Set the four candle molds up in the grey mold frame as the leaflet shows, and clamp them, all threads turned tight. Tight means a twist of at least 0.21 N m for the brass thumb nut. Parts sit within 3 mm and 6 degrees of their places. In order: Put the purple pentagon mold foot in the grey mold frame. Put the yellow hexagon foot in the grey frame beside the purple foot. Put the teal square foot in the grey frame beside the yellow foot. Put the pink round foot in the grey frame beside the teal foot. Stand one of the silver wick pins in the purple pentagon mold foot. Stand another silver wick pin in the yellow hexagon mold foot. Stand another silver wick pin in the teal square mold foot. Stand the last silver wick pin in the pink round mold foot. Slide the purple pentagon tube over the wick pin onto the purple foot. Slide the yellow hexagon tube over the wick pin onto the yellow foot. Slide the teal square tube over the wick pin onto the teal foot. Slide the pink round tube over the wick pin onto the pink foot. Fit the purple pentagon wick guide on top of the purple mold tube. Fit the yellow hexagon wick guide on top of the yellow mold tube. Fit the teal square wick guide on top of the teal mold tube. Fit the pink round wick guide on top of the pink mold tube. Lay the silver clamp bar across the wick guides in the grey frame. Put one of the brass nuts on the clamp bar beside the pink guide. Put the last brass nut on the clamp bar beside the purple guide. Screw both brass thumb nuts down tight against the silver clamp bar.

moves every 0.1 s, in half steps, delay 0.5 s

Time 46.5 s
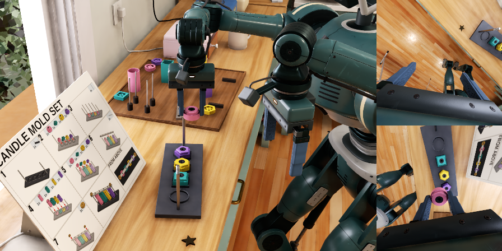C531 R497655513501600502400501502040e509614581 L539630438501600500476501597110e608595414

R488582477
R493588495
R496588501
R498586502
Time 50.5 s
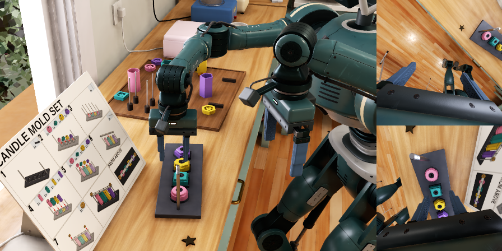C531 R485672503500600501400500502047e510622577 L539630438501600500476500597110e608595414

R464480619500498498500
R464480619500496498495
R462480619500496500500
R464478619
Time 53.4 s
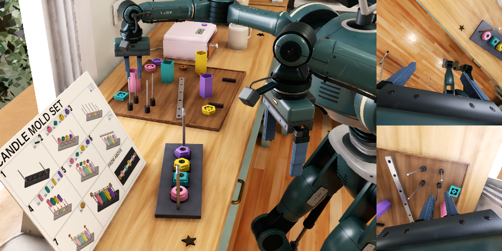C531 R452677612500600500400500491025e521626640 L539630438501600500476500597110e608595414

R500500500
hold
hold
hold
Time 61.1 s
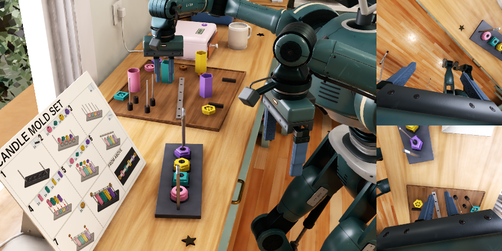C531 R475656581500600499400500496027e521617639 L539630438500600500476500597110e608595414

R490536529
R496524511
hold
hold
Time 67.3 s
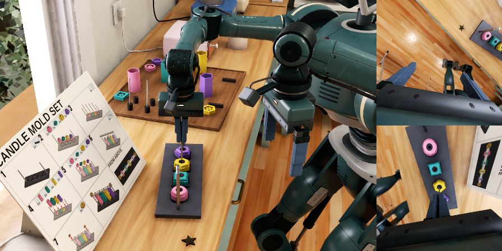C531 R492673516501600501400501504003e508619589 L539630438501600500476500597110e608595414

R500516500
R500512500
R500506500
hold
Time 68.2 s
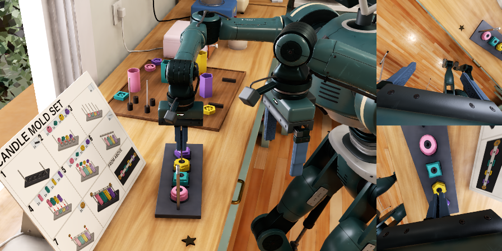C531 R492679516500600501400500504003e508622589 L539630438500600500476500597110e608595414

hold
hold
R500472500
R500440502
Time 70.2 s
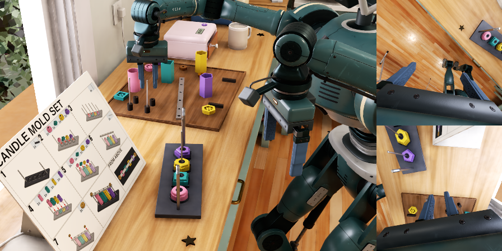C531 R463657571500600500400500497025e514614624 L539630438501600500476500597110e608595414

R473526556
R484532529
R492522511
hold
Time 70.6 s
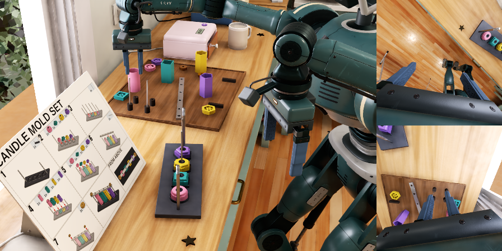C531 R452658592501600500400501493028e516616629 L539630438500600500476500597110e608595414

hold
hold
hold
R500522502
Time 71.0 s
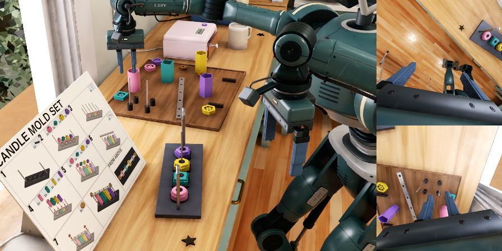C531 R448664600501600500400501492028e516619630 L539630438501600500476500597110e608595414

R500546502502498502497
R500562502e502516509
R498562500500500500500
R500556500
R500548500
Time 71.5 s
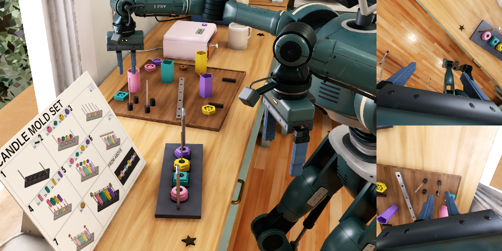C531 R448667600500600500400500492028e516619630 L539630438501600500476500597110e608595414

R500528502
hold
hold
R500498500500500500475
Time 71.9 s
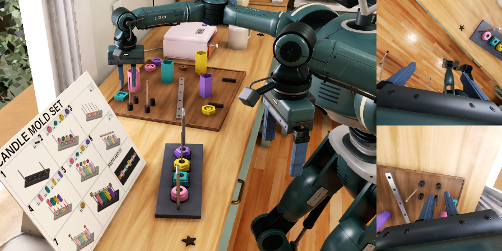C531 R448680600500600500400500492025e516623631 L539630438501600500476500597110e608595414

hold
hold
hold
hold
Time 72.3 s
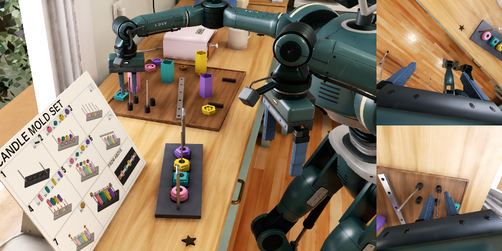C531 R448682601500600500400500492025e516625632 L539630438501600500476500597110e608595414

hold
hold
hold
R500472498
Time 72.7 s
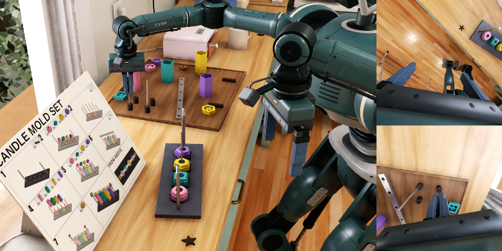C531 R448682601500600500400500492003e516625632 L539630438501600500476500597110e608595414

R501444494
R508426479
R518426459
R531448429500502500500
R542472402502504500500
R549488389502506498500
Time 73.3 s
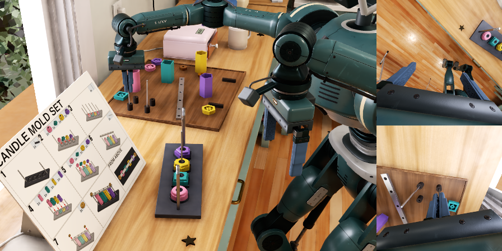C531 R448674600500600500400500492003e516623631 L539630438501600500476500597110e608595414

R549494385
R550496382500504500500
R550498382500504500500
R550496383500504500500
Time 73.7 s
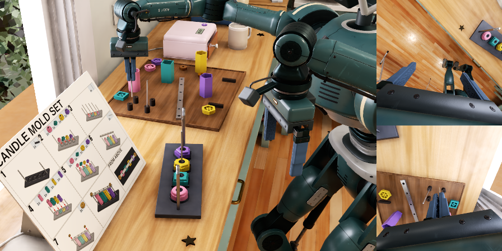C531 R454664586499600501400499493003e515618629 L539630438501600500476500597110e608595414

R552496384500504498500e483488429
R552496382500504498500e485486420
R550496383500504500500
R550496383500504500500
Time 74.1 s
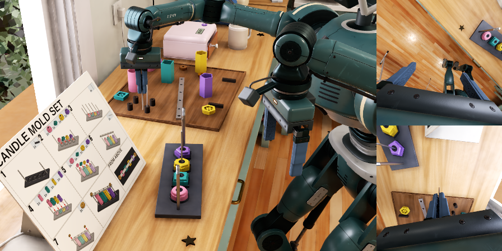C531 R465663560499600502400500497003e511617618 L539630438501600500476500597110e608595414

R550496383502504500500
R547498389502506500500
R545502397500506500500
R538516414
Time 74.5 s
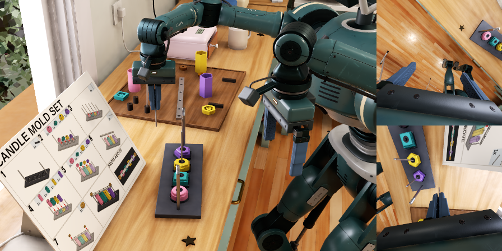C531 R476662535500600503400500500003e508614601 L539630438501600500476500597110e608595414

R530532433
R516544458
R506544481
R501528494
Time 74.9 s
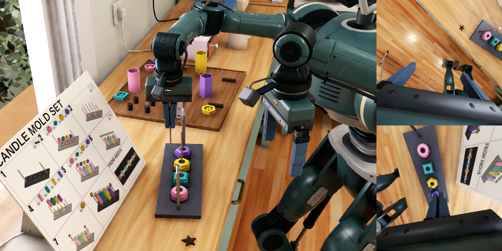C531 R487662511501600504400501504003e510613580 L539630438501600500476500597110e608595414

hold
hold
hold
hold
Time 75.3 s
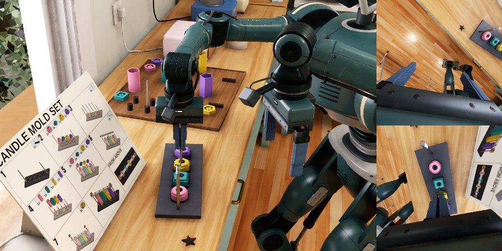C531 R491671501501600504400501504003e511618571 L539630438501600500476500597110e608595414

hold
R500502502500502502500
R499506504
R499510504
R500514500
R500518500
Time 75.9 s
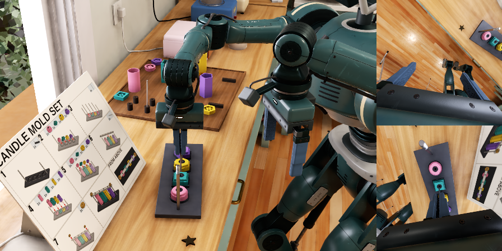C531 R491671500501600503400500504003e511618571 L539630438501600500476500597110e608595414

R500518500
R500520500
R500522500
R500516500
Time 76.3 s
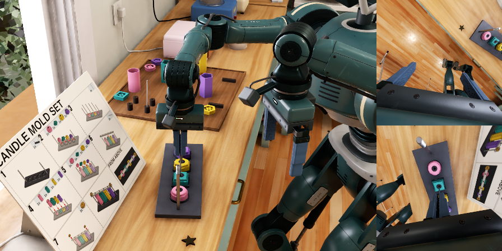C531 R491673501500600503400500505003e511619572 L539630438501600500476500597110e608595414

R500510500
R500506500
hold
hold
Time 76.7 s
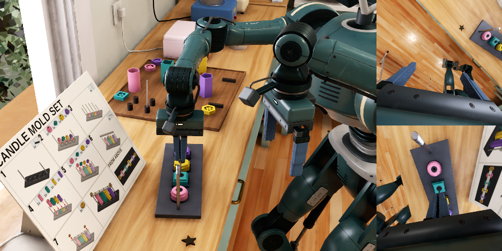C531 R491678501500600503400500505003e511621572 L539630438501600500476500597110e608595414

R500502500500500500519
hold
hold
hold
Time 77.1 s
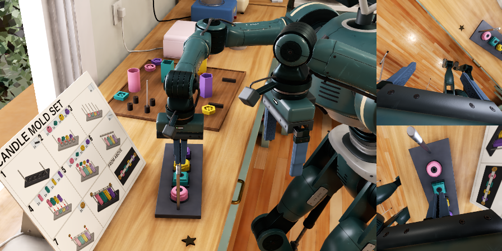C531 R491679501500600503400500505003e511622572 L539630438501600500476500597110e608595414

R500500500
hold
hold
hold
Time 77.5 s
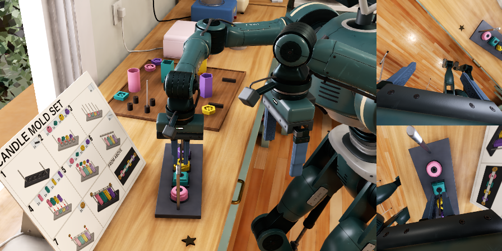C531 R491679501500600503400500505022e511622572 L539630438501600500476500597110e608595414

R500472500
R500440502
R495418515
R491414535
R481434566500498500500
R471462594498496500500
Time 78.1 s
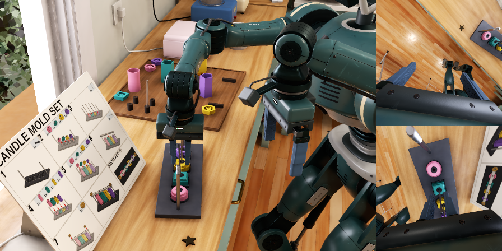C531 R491675501500600503400500505022e511621572 L539630438501600500476500597110e608595414

R465484613498494500500
R463494623500494498503
R462498627500496498500
R460500627500496500500
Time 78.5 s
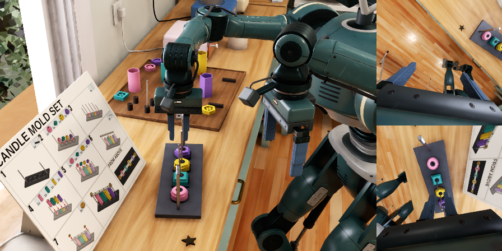C531 R489661509499600503400499504022e510613579 L539630438501600500476500597110e608595414

R461498625500494500500
R462498627e524502593
R463498625498496498500e529504587
R463498625498494500500e531504578
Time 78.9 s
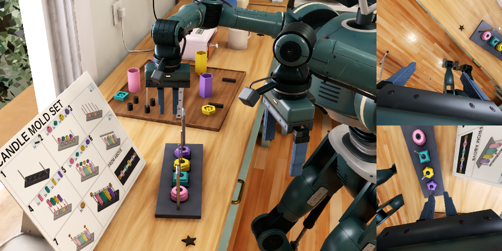C531 R481658535500600502400500500025e509613603 L539630438501600500476500597110e608595414

R463498625500494500503
R464498619500496500500
R467504606500496500500
R475514587
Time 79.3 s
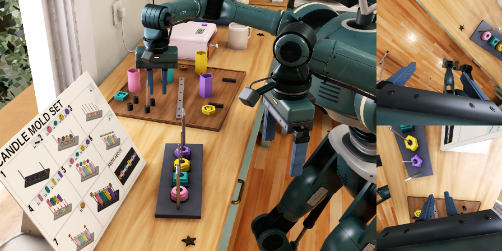C531 R472658565500600500400500496025e514614624 L539630438501600500476500597110e608595414

R482528558500498500500
R490534531
R496524511
R499508504
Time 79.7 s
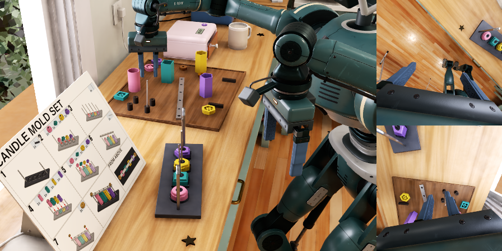C531 R464658590500600500400500492028e520616637 L539630438500600500476500597110e608595414

hold
hold
hold
R500522498
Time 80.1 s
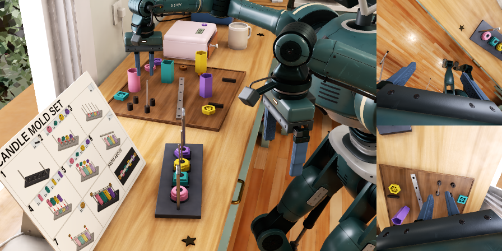C531 R462664596500600499400500492028e522619640 L539630438501600500476500597110e608595414

R502546498502500500497
R502562500
R500562500
R500556500
R500546500
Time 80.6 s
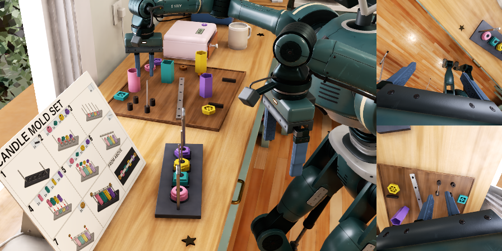C531 R462667596500600500400500492027e522620640 L539630438501600500476500597110e608595414

R500526500
R500508500
hold
R500500500500500500475
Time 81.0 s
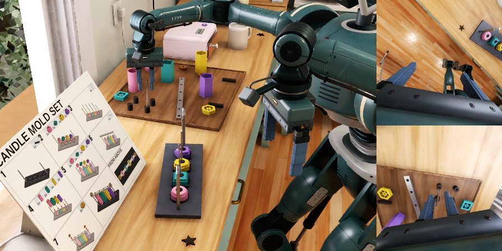C531 R463678596500600501400500492025e522624641 L539630438501600500476500597110e608595414

hold
hold
hold
hold
hold
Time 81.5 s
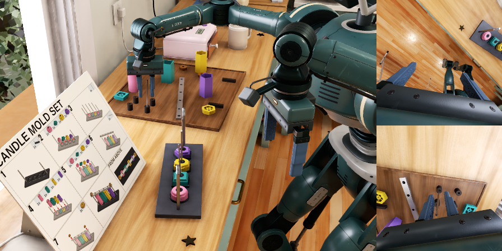C531 R463682596500600500400500492025e522626641 L539630438501600500476500597110e608595414

hold
hold
R500472500
R501442496
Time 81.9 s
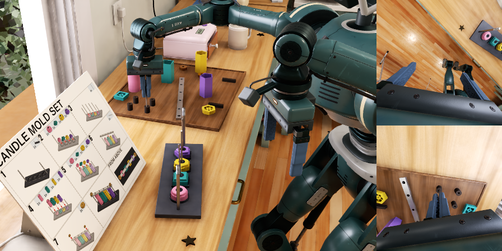C531 R463682596500600500400500492003e522626641 L539630438501600500476500597110e608595414

R507420477e494462489
R512416451e485460475
R520432418500502500500
R527454393500506498500
R530468382
R531472376500504500500
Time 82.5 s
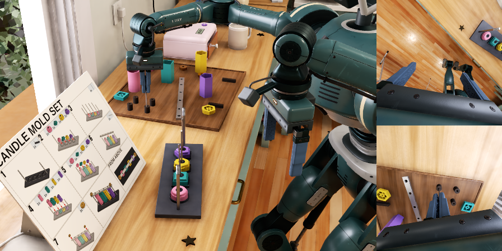C531 R463674595500600500400500492003e522621640 L539630438501600500476500597110e608595414

R531474376500504500500
R531476376500504500500
R531476376500504500500
R531474374500504500500
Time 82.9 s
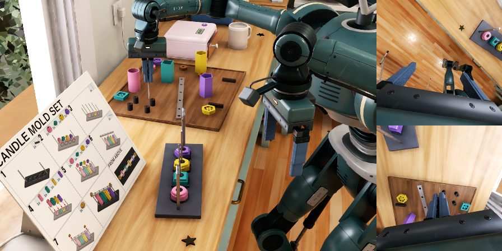C531 R468660573501600501400501495003e516616629 L539630438501600500476500597110e608595414

R531474376500504502500e494474397
R531474376500504502500e503474393
R531474376500504500500e511480384
R531474376498504500500e520482380
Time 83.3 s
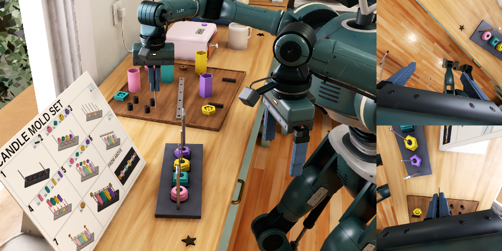C531 R474655549501600501400501497003e510612610 L539630438501600500476500597110e608595414

R531476376498504500500
R530480380500504502500
R527498397
R520520418500502502500
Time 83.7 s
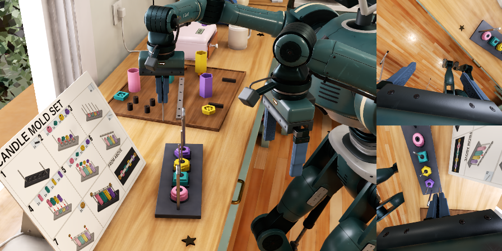C531 R481649522500600502400500501003e510607586 L539630438501600500476500597110e608595414

R510550449
R504576472
R500588490
R500586498
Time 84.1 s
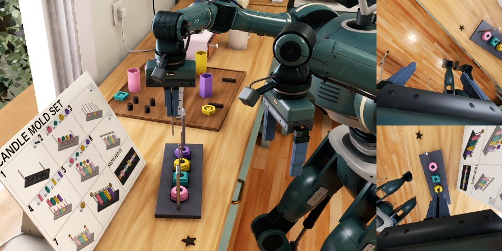C531 R489645493500600502400500504003e520605559 L539630438501600500476500597110e608595414

R500574500
R500554500
R500530500
hold
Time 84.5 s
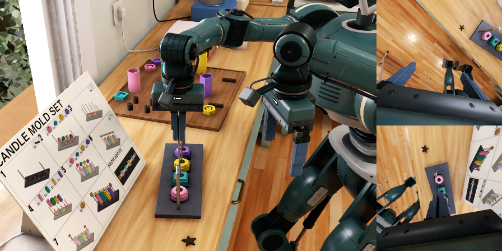C531 R491657486500600502400500504003e521613553 L539630438501600500476500597110e608595414

hold
hold
hold
R498504502
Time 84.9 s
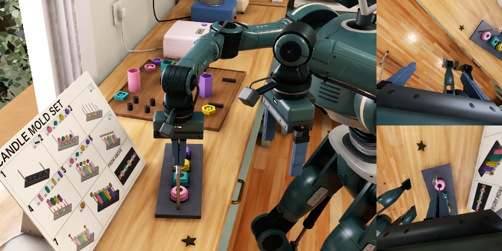C531 R491671486500600502400500504003e519619554 L539630438501600500476500597110e608595414

R498510502
R498514502
R500514500
R500516500
R500518500
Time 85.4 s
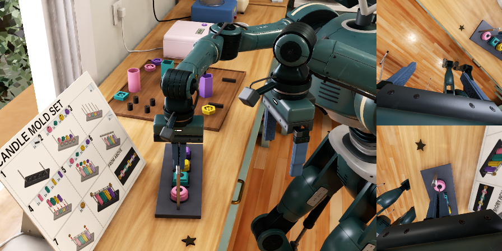C531 R490672486500600502400500504003e519619554 L539630438501600500476500597110e608595414

R500518500
R500520500
R500516500498500500500
R500512500
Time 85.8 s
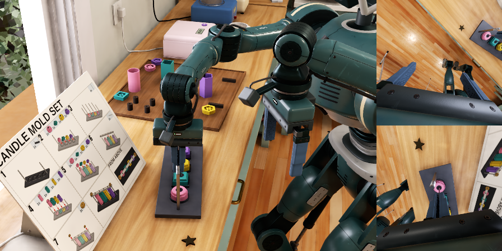C531 R490675486500600502400500504003e519621554 L539630438501600500476500597110e608595414

R500508500
R500506500
hold
hold
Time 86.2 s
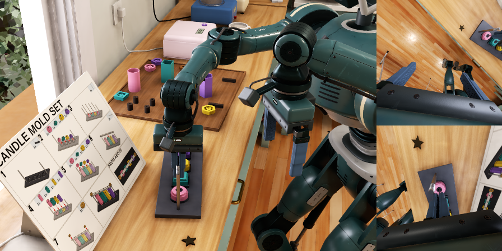C531 R490679486500600501400500504003e518623555 L539630438501600500476500597110e608595414

R500506500502500500519
hold
hold
hold
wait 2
